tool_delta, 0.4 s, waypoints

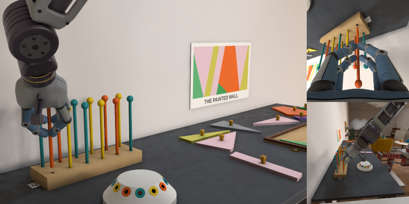R -225 180 710, -12 77 63, -98 0 -19, 0, tips 18 -8 146, 18 6 146, -18 10 147, -18 -10 147. Base. Camera 326, 0 18 98, 100 0 0

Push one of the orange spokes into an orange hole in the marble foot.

R496500496500500500500t500501499i500497499m500493498r500507497
